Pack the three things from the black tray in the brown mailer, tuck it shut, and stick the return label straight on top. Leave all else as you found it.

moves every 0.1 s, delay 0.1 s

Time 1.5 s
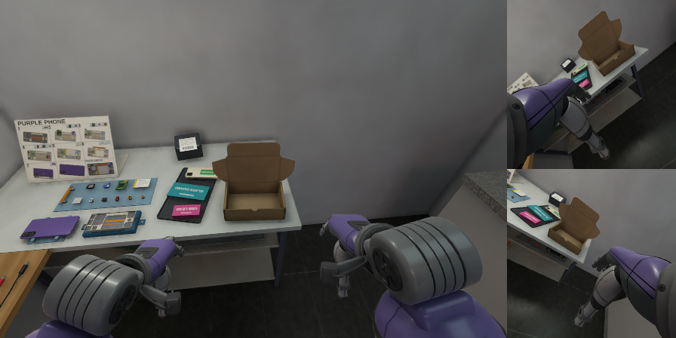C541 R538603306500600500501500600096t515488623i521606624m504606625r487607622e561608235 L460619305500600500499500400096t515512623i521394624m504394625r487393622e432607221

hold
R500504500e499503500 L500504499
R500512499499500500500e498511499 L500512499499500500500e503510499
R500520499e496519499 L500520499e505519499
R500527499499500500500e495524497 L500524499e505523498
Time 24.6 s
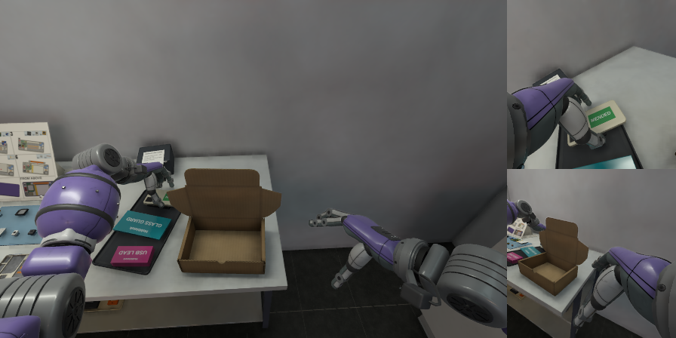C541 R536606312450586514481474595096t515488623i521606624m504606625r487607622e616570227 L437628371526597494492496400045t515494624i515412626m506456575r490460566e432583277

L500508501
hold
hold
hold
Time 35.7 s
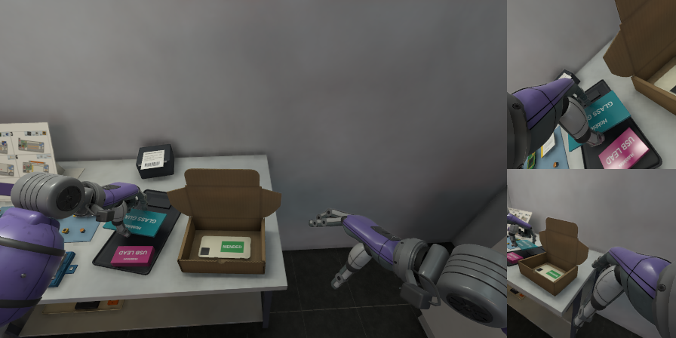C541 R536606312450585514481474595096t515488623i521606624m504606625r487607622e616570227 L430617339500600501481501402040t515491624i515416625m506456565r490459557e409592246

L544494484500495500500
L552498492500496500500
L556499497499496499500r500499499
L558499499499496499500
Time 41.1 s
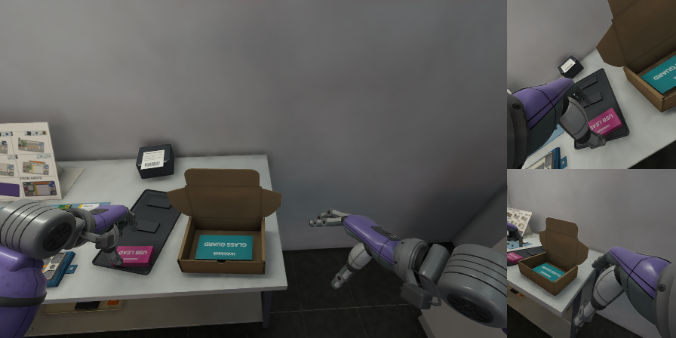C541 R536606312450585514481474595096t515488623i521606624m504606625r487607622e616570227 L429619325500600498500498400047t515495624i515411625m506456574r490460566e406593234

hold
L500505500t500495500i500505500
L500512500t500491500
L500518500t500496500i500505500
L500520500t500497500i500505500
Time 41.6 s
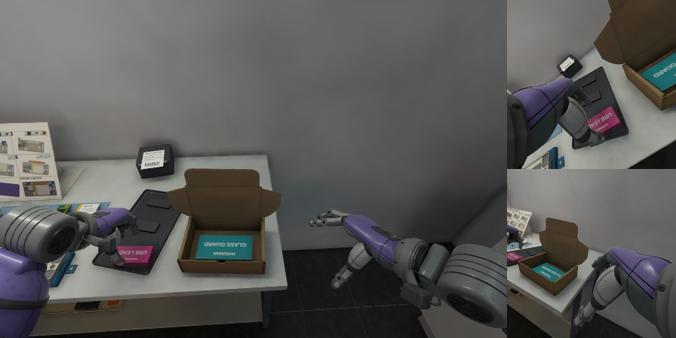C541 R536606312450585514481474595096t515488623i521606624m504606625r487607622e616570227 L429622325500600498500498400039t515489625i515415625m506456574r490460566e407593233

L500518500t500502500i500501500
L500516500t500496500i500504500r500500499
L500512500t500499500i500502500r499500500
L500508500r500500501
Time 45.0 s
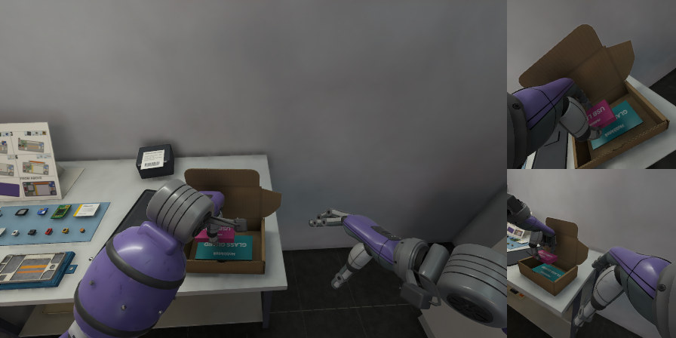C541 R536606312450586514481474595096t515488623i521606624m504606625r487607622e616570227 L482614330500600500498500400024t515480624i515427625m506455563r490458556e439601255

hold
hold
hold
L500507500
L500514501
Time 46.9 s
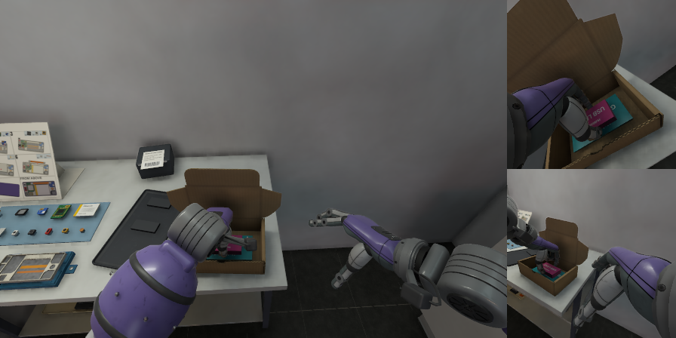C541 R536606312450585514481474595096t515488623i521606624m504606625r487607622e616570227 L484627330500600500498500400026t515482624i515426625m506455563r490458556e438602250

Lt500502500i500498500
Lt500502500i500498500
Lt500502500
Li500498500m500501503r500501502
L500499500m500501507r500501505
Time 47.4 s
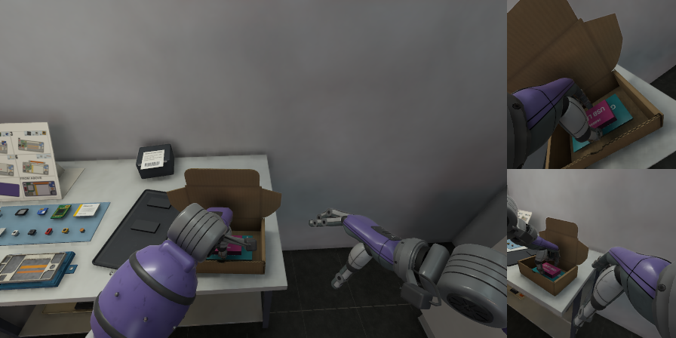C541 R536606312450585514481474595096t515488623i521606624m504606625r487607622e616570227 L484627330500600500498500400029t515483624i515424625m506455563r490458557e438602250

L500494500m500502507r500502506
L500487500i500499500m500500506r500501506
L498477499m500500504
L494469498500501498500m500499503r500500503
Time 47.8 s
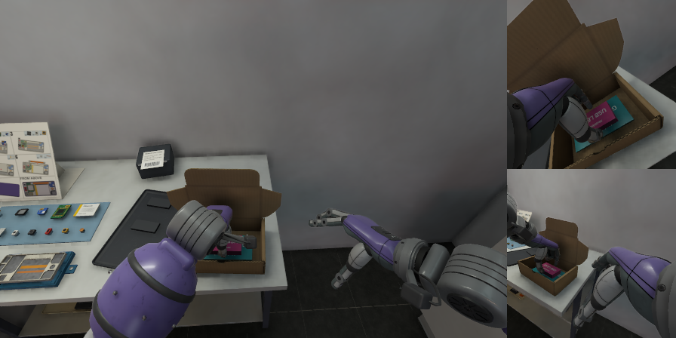C541 R536606312450585514481474595096t515488623i521606624m504606625r487607622e616570227 L484623330500600500498500400030t515484624i515422625m506457571r490460564e438602252

L485469496501503496500
L474472495503504493500m500500501
L461483493504506489500
L452491492504507487500
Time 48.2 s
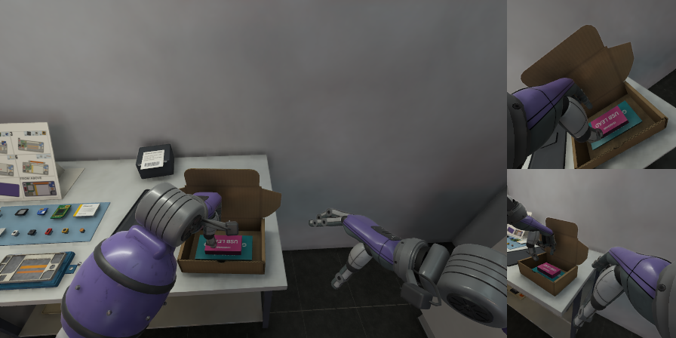C541 R536606312450585514481474595096t515488623i521606624m504606625r487607622e616570227 L478612329506600502494503400030t515484624i515422625m506456574r490460566e432601252

L448495491505508486500
L447496491505508485500
L446496491505508485500
L447496491505508485500
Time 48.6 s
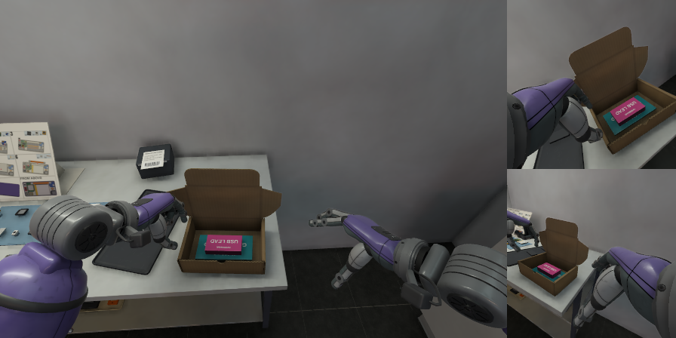C541 R536606312450585514481474595096t515488623i521606624m504606625r487607622e616570227 L457609326526596507484512402030t515484624i515422625m506457574r490460566e413597236

L451496492505507486500
L457497493504506488500
L470498495503505491500
L482499497502503494500
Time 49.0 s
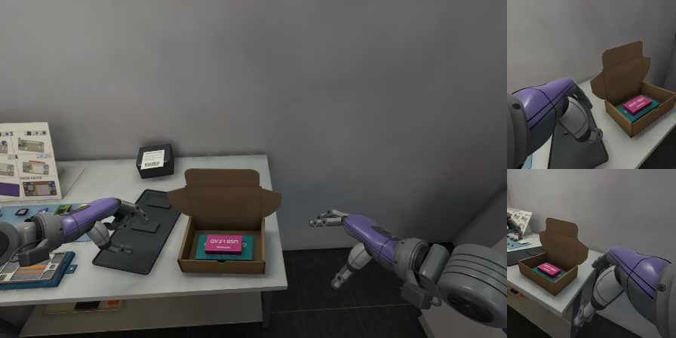C541 R536606312450585514481474595096t515488623i521606624m504606625r487607622e616570227 L436607322547588511477524405030t515484624i515422625m506457574r490460566e401590223

L491500499501502497500
hold
hold
L501500500
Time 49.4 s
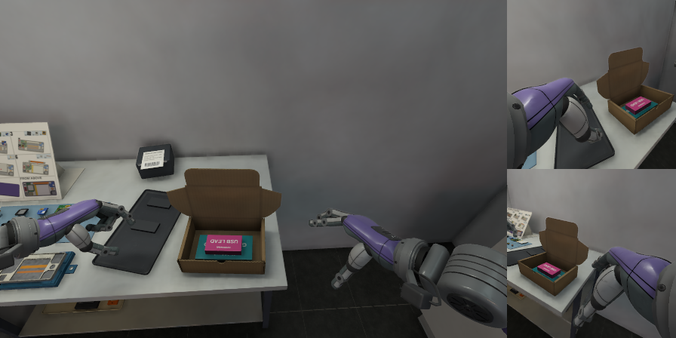C541 R536606312450585514481474595096t515488623i521606624m504606625r487607622e616570227 L432607322551585511476526406030t515484624i515422625m506457574r490460566e400589223

Li500499500
Lt512495501i501488500m500500507r500500501
Lt535477496i505465494m499491531r499499519
Lt550456482i511447480m497448551r496472549
Lt540438465i513451473m499397523r490421545
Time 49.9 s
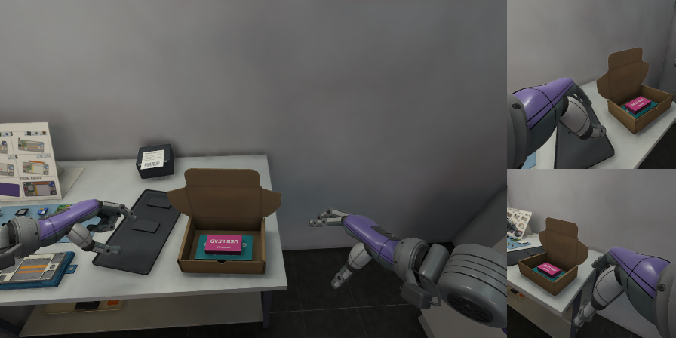C541 R536606312450585514481474595096t515488623i521606624m504606625r487607622e616570227 L432606322551586510476526406031t540471624i518397623m505454596r490461579e400589223

Lt517448466i512471479m501399489r488395504
Lt502472480i509485485
Lt496491494r497471480
Lt498498499m500496494r499492491
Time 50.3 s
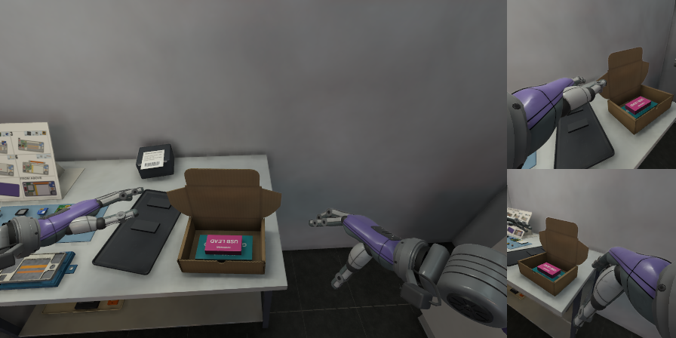C541 R536606312450585514481474595096t515488623i521606624m504606625r487607622e616570227 L432606322551586510476526406049t570415588i533356596m506345601r477356599e400589223

Lt499498498
Rt511509503i502508497m500503500r500501500
Rt541534500i505521489m500518496r498509497
Rt556567483i510533477m501535487r495523489
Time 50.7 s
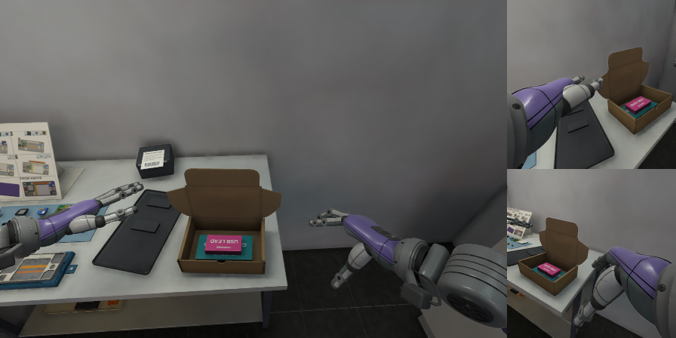C541 R536606312450585514481474595096t522493625i522610623m504609625r487608622e616570227 L432606322551586510476526406049t568413587i534354594m506343597r477352593e400589223

Rt541583464i511530475m502542476r492531481
Rt515563467i508518483r492525481
Rt497534480i504508490m501514487r495518482
Rt495514491i501504494m500506493
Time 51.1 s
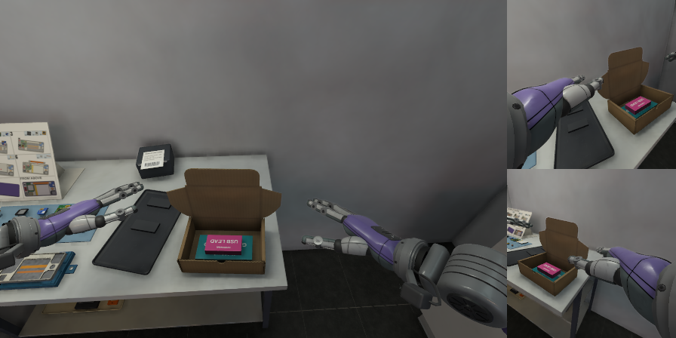C541 R536606312450585514481474595056t574577593i534643598m506653602r479640602e616570227 L432606322551586510476526406049t568413586i534354594m506343597r477352593e400589223

Rt496507496r499505494
R500501501i500502498
R497503505500498500500 L503503503500502500500
R493507511500496500500 L507507508500504500500
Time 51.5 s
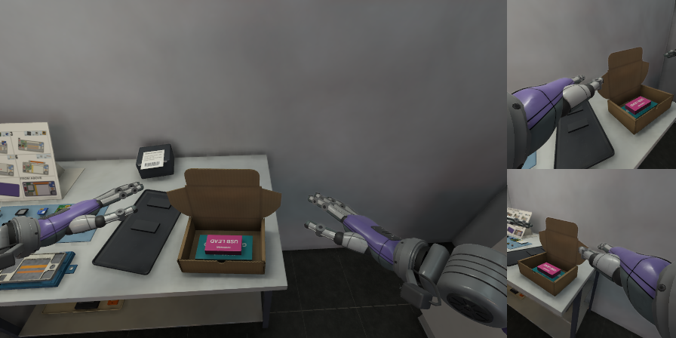C541 R536606312450586513481474595050t569587587i534646593m506657597r477648593e616571228 L432607322551586510476526406049t568413586i534354594m506343597r477352593e400589224

R488513521500493500500 L512512514500507500500
R483518529500490500500 L515517519500509500500
R480519533500489500500 L517520522500511500500
R480519533500489500500 L518520522500511500500
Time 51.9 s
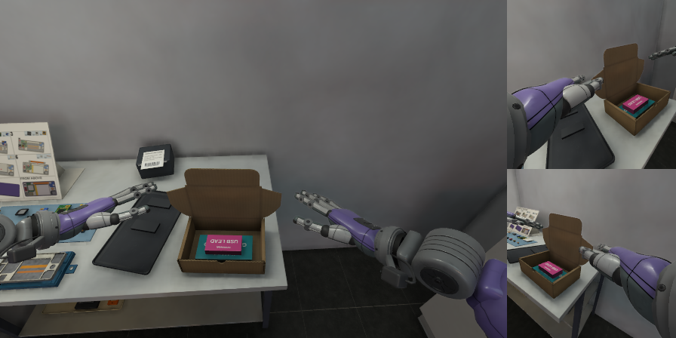C541 R530612322449586507470474592050t569587587i534646593m506657597r477648593e610575241 L438612328552586504465526410049t568413586i534354594m506343597r477352593e404591234

R480519532500488500500 L519517522500511500500
R480516531500488500500 L520515521500512500500
R479510527501487500500 L521509521501514500500
R478504524501486500500 L523504521501514500500
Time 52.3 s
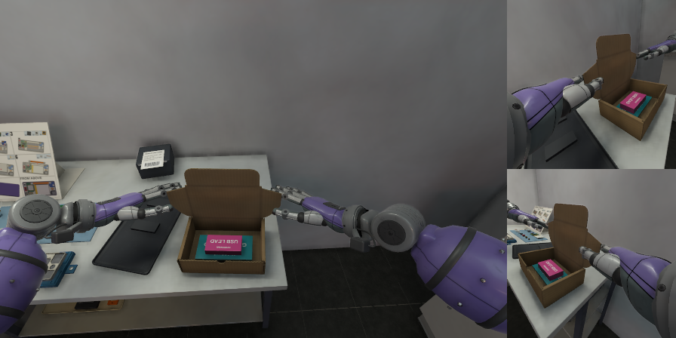C541 R521620335448586497454475585050t569587587i534646593m506657597r477648593e599579258 L446620337552585495449525418049t568413586i534354594m506343597r477352593e410590250

R481501517501490500500 L520501516500509500500
R484500511500496500500 L517500511500503500500
R490501502500506499500 L510500502500494501500
R495500496500514499500 L505500496500487501500
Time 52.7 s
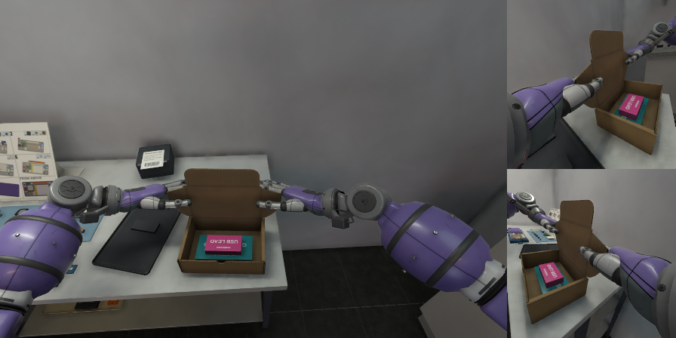C541 R514620341449585492445474579050t569587587i534646593m506657597r477648593e593580264 L454620343551585490441526423049t568413586i534354594m506343597r477352593e414590257

R496500492500517500500 L503500492500483500500t500499500
R495500491501518500500 L504501492501481500500
R494499491501518500500t500501499 L505501492501481500500
R493499492501519500500 L506500491500481500500
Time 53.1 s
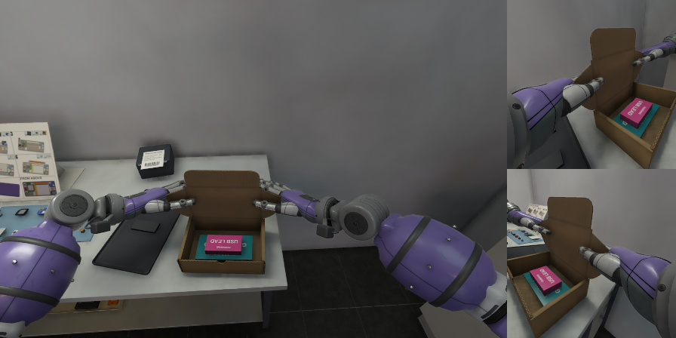C541 R513620339448586505466474590050t569587587i534646593m506657597r477648593e594585256 L455620341552585503462526411050t570413587i534354594m506343597r477352593e413595244

R492499493500519499500t499501499 L507500491500481501500e510513473
R492499493500519499500 L508500492500481501500
R491499493501519499500 L509500493500481501500
R491499493501519499500 L510500493500481501500
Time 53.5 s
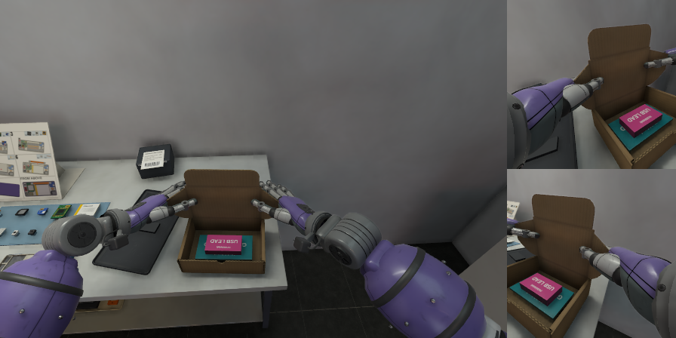C541 R510620336451585518492475596049t568588586i534646593m506657597r477648593e583597246 L458620338550585516487526404048t569412587i534354594m506343597r477352593e419601234

R490499493500519498500 L511500493500481501500
R489500494500519498500 L512500493500481501500
R487499495502519499500e458517484 L512500494502482501500
R487499496504518499500e465512488 L512500495504483501500e541511483
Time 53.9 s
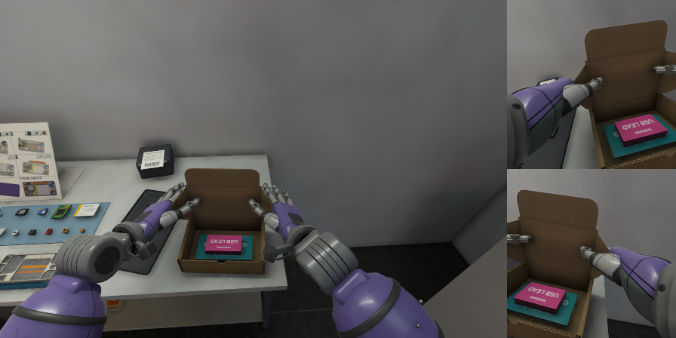C541 R506620334458585531518474595049t568588586i534646593m506657597r477648593e567605239 L462620336544585529514526404048t568412587i534354594m506343597r477352593e434607226

R489498498508515498500e476506492 L511499498507485502500t500501500e530506483
R491497501512512498500e485503494 L510497500511488502500e522503482
R491497501512507498500t501499500e495501498 L509497501513493502500t501501500e512501484
R492498500511502498500e502499502 L507498500511498501500e501500488
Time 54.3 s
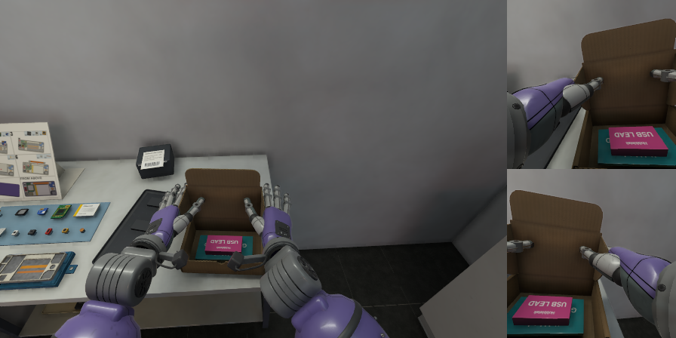C541 R503620335466582547535465587049t568588586i534646593m506657597r477648593e560607236 L465620336536582544530535411049t568412586i534354594m506343597r477352593e443609221

R495499500507499498500e506499503 L506498499507501501500i501500499e491499495
R496499500503497499500 L504499499503503501500e486498500
Le490498501
Ri504499500 Li504500498
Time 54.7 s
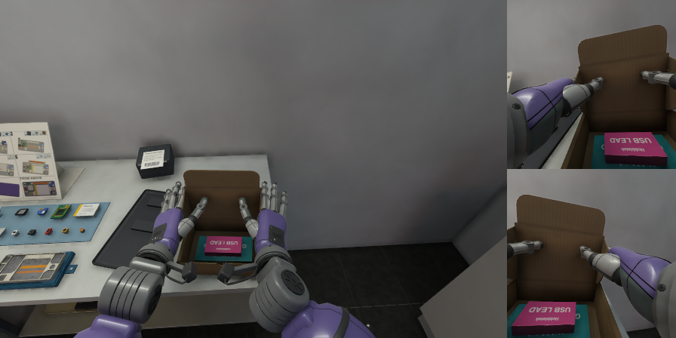C541 R501619335467577555535456583050t569587586i531647593m506657597r477648593e562606237 L467619336536577553530544416049t569413587i531354594m506343597r477352593e440608218

Li505499497
Ri505499500 Li506499497
Ri506499499 Li506499496
Ri507500498 Li507499496
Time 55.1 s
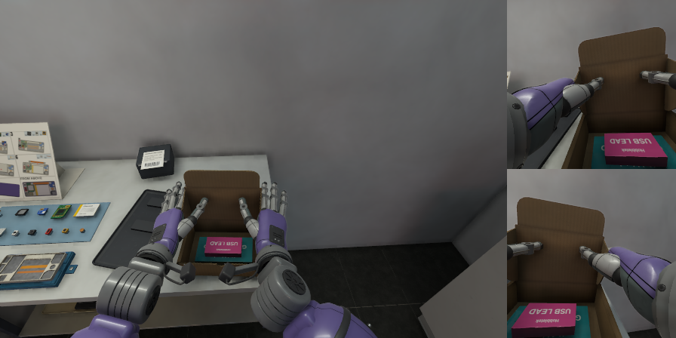C541 R501619335467576555535456583049t569587586i531645594m506657597r477648593e562606237 L467619336536577553531544416049t569413587i531354594m506343597r477352593e439608218

R497501498501498498500i507500497 L503501499502501502500i507499496
R497503496504498497500i508500497 L502503497504501502500i507499495e495499495
R498507494508499497500i508500496 L502506495507501503500i508499494
R498509491510499497500i508501496 L502509492510501503500i508498494
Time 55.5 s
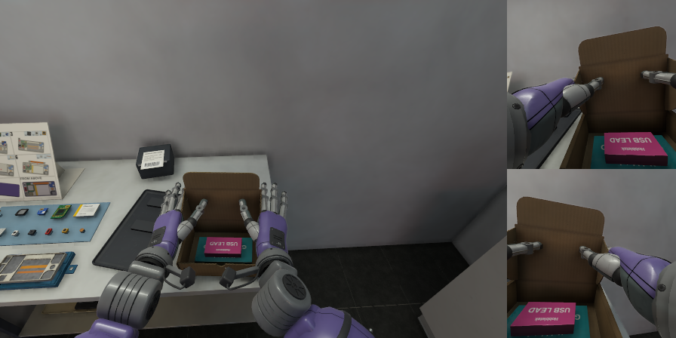C541 R501620335467574558534452581049t569587586i533645594m506657597r477648593e563607236 L467620335536574556531547417049t569413587i533354593m506343597r477352593e439608217

R498511488511498496500i506501495 L502510489512502503500i507499494
R498514486510497496500i505501494 L501511486511503503500i505500498
R498515483504495498500i504501495 L500512484505504503500i505501499
R498514482498495499500i503500497 L500511483499505502500i504501501
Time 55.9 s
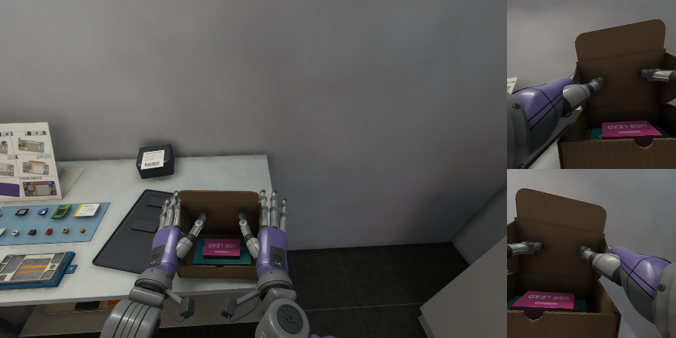C541 R501624330467566567531440574051t569587586i537648589m506657597r477648593e563608228 L467624331537566565528559424050t569413587i536352588m506343597r477352593e440607209

R499512482495495499500i502502497 L500512483495505501500i503501502
R499513482493496499500i500499503e513497495 L500513483493504501500i502502504
R499514483491497500500i499497506 L501514483491503501500i501503505
R499515484490498500500i499494510 L501515484489502501500i500503506e484494495
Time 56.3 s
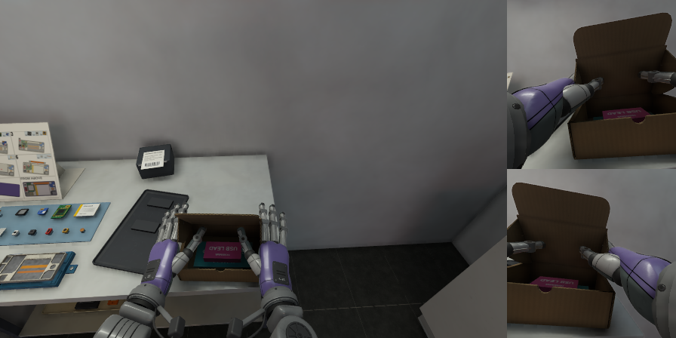C541 R501629322462571559527448581052t569587586i537650585m506657597r477648593e569607224 L466629323541571557523552418051t569413587i538350585m506343597r477352593e432604204

R498514485488500500500i499494509 L501515485488500501500i499504507e488496496
R500512488488502500500i499496507 L500514487488499501500i499506509e495498497
R503508492491503500500i499495508 L497509492491497501500i499507511e502500496
R508503494495504499500 L493504494494496501500i500507510
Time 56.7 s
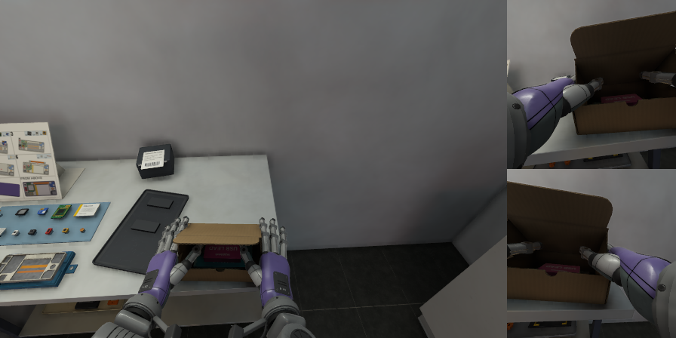C541 R501633317462578549530460587050t569587586i535647592m506657597r477648593e569606222 L466633317540578548526540412050t569413587i536353591m506343597r477352593e429603202

R512496490499503499500 L488497491498496501500
R514489485501502499500 L485489486i500504504
R515482482500501499500i499502498 L484482482501500501500i499500500
R515478481499500498500 L485478481500501501500i499497497
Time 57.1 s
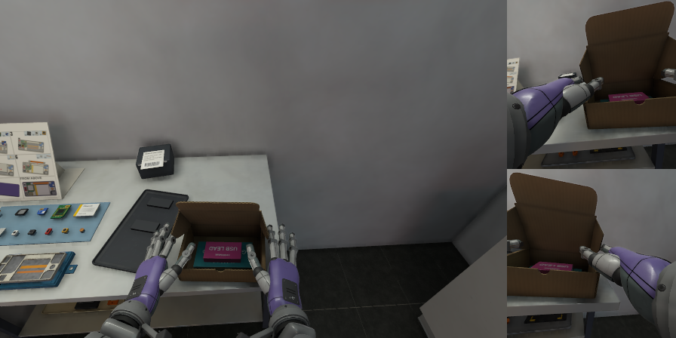C541 R506630312464579550533460586049t569587586i535644596m506657597r477648593e572606218 L461630313538579548528539413047t569413587i535359599m506343597r477352593e428601198

R512482485i500502498 L489482486499501501500i499496496
R508487490499499499500 L492487491499500501500i500497496
R503494496 L496494496499500501500
hold
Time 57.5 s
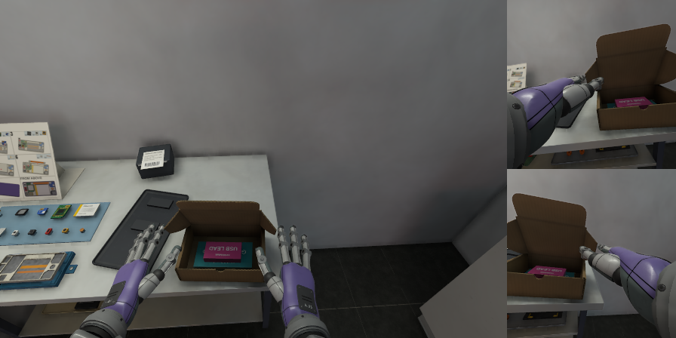C541 R510623306465580549531461587049t569587586i534645594m506657597r477648593e578603214 L456623307537580547527539412049t569413587i534355595m506343597r477352593e421596192

R500500500 L500500500
hold
L500500501501500500500
R501500503503501500500 L499500503503499500500
R502500506507503499500e497501498 L498500505507497501500
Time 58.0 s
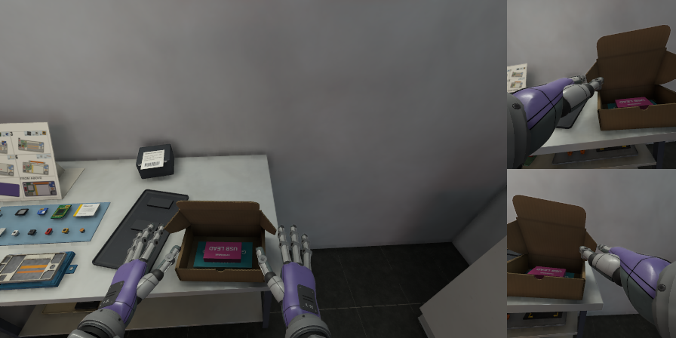C541 R510623306465580549531461586049t569587586i534645594m506657597r477648593e578603213 L456623308537580547527540412048t569413587i534356595m506343597r477352593e422596192

R503500510512504498500 L497500509511496501500
R503499513515505498500 L497499513514495502500
R503500515514505498500 L497499515515495502500
R502500517513504498500 L498500517513495502500
